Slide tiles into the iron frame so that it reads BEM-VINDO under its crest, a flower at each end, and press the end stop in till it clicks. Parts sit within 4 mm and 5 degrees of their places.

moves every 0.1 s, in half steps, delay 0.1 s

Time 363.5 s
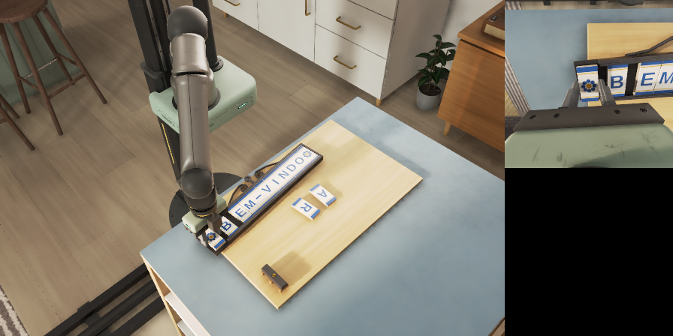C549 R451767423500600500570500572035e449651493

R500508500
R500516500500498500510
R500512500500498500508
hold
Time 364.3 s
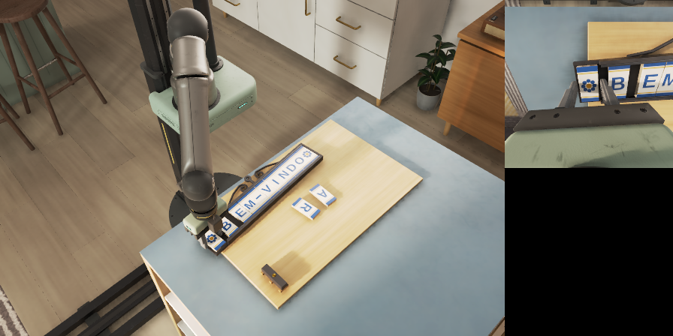C549 R451769423500600500569500572043e449652492

R522500521
R516500518
R510500512
hold
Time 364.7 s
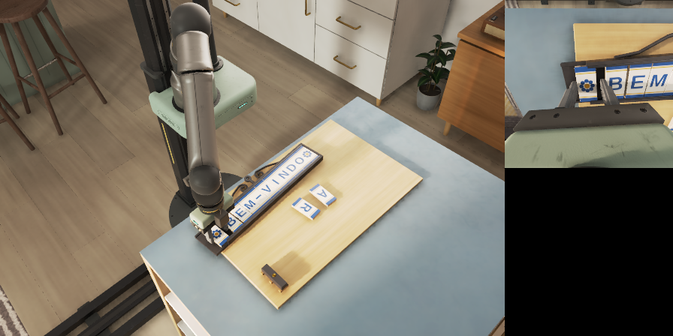C549 R455769427500600500569500572043e451650495

hold
hold
R500496498510502490500
R500492498521502480500
R500492500526500475500
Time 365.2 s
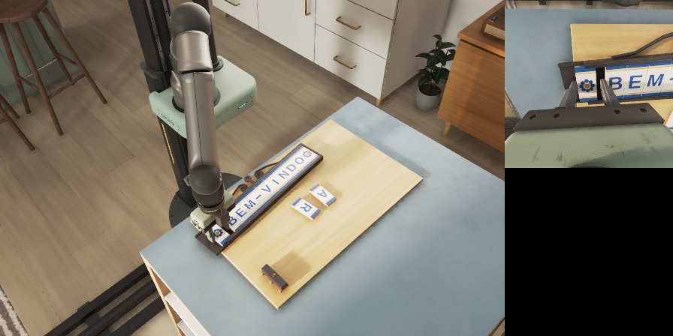C549 R456768427503600503569496572043e450651494

R503492503524498477500
R510496510513500487500
R515498516505500495500
R517498516
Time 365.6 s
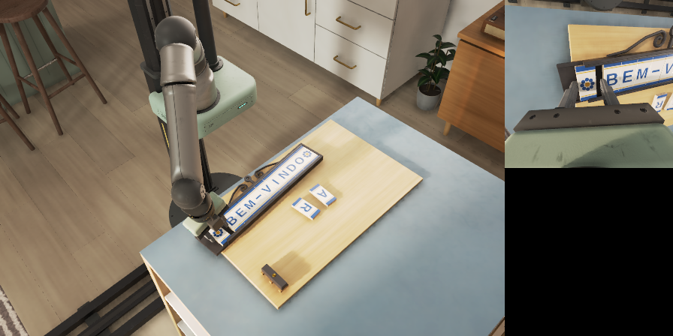C549 R456767428517597518567475570043e442654489

R510500510
hold
hold
R500500500
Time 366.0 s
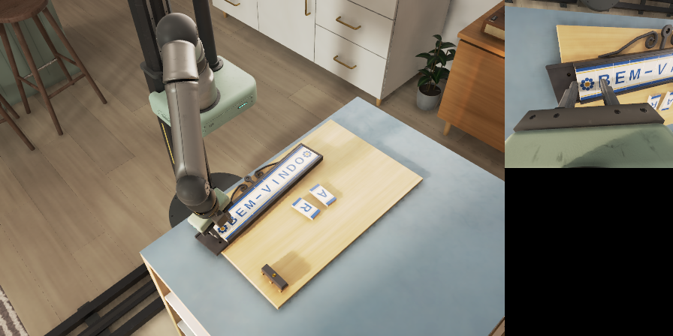C549 R459767430518597519567474570043e443654490

hold
R500496500500500500540
R500476498498496500540
R506458491496486499540
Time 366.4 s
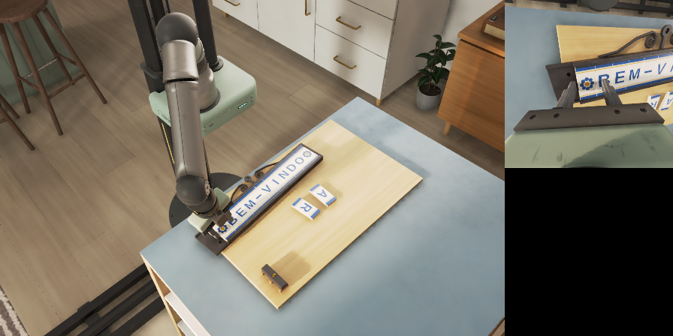C549 R459766430518597519567474570064e443653490

R527456469490466498513
R549466445484444498500
R562480432480426498500
R566492427478416499500
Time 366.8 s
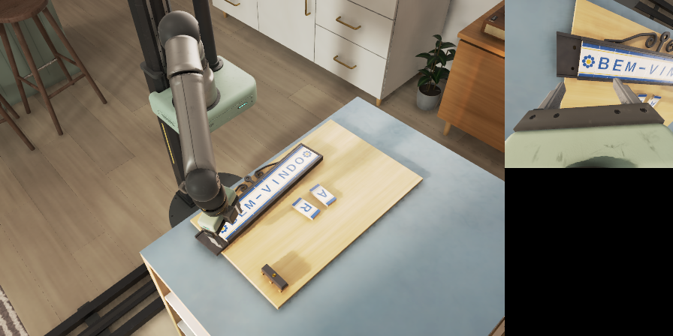C549 R466757422514598515540481590092e444653491

R566500425479412501500
R566502425481410502500
R566504425483414504500
R565504428485420505500
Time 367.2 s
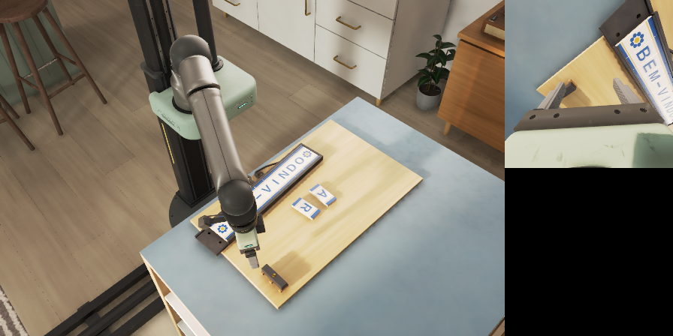C549 R480757405505600507475495597092e450664483

R557508439489438504500
R541514454493458505500
R523518472495476503500
R511520488498488502500
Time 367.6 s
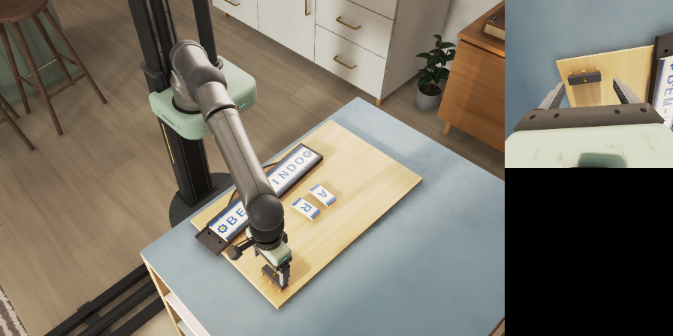C549 R491759393500600501437499578092e457680475

R503512495498496500500
hold
hold
hold
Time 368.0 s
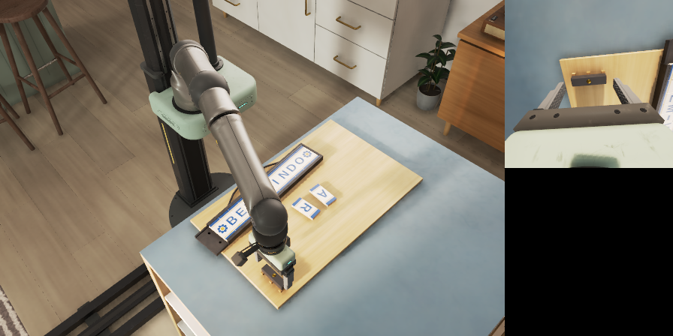C549 R492761392500600500435500576092e458684474

hold
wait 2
R498518498
R497534497
R497532497
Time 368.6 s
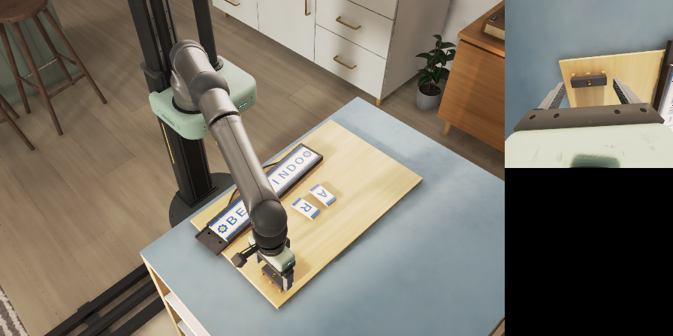C549 R492764392500600500435500576092e458684474

R500518500
hold
R500502500
R500500500500498500471
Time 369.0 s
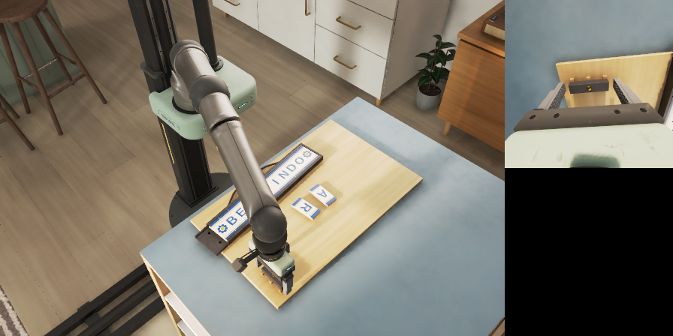C549 R492767392500600500435500576092e458686473

hold
hold
hold
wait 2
R495476503
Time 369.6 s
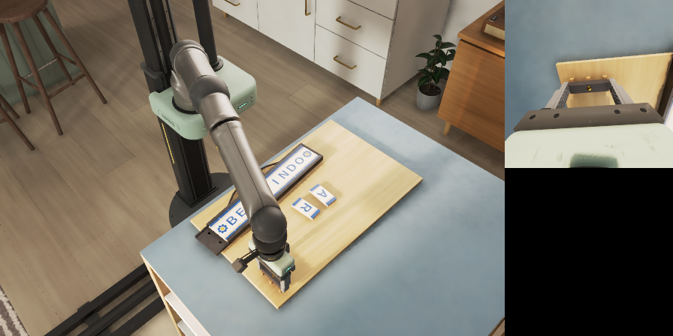C549 R492767392500600500434500575074e458686473

R488454510
R462450531500498500500
R435466551500496500500
R420478564500496500500
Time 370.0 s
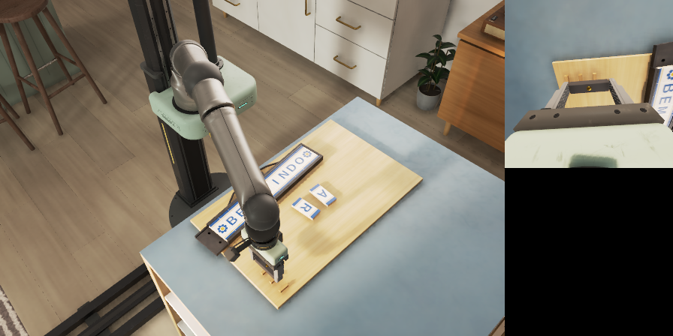C549 R486760396500600500433500575074e455678476

R419490568500494500500e455414547
R419498568502494500500e459430546
R418500566502494500500
R418504566
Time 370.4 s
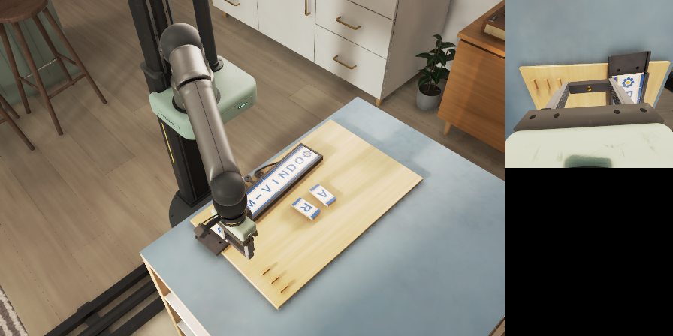C549 R468758411500600500430500572074e445658486

R425510561502496500500
R442518547502496500500
R465526527
R485526513
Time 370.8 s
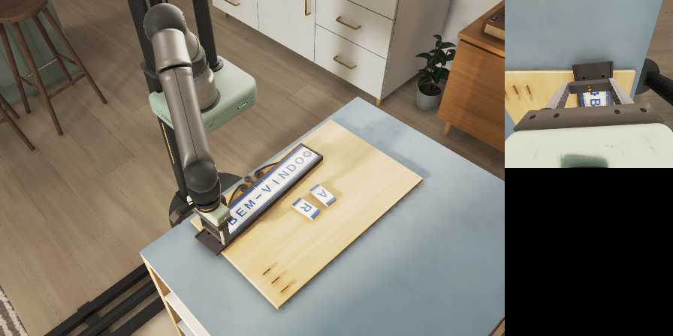C549 R454761423500600500428500570074e437649494

R495520505500500500500
R500510500
hold
hold
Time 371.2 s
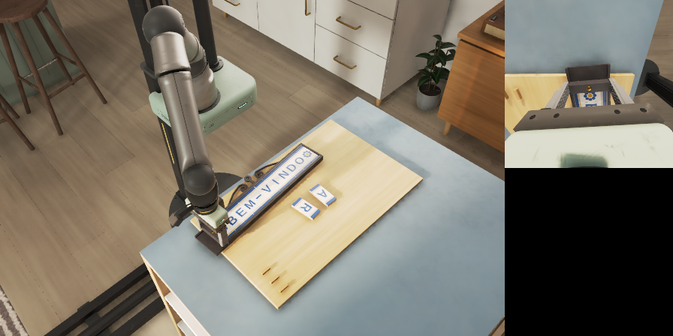C549 R453765424500600500428500570074e436650493

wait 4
R500504502
R502510502
R502512502
R500510500
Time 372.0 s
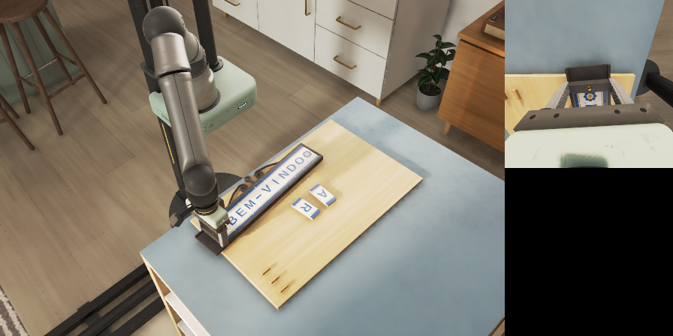C549 R453766424500600500428500570074e436650492

R500508500
hold
hold
R500502500
R500498500
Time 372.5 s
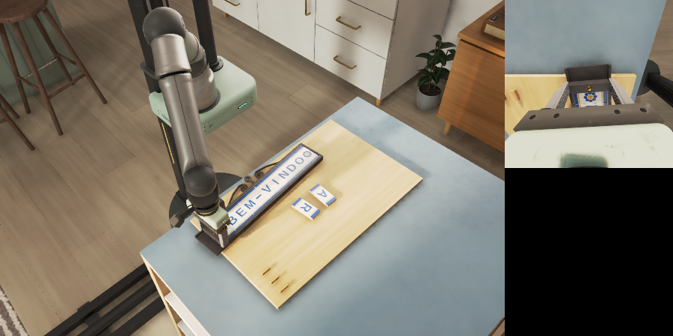C549 R453766424500600500428500570074e436651492

R500492500
R500488500
R500490500
hold
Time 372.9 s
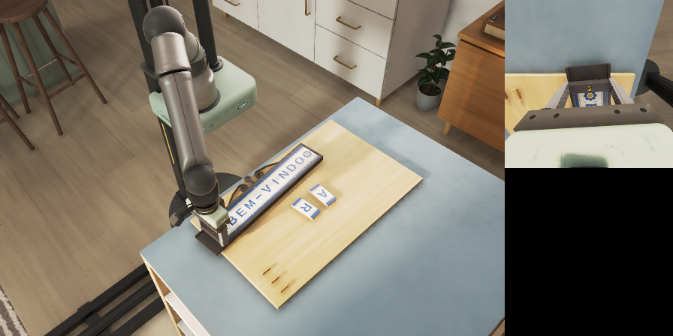C549 R453765424500600500428500570074e436650493

hold
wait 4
R480498479
R458498458
R450498448
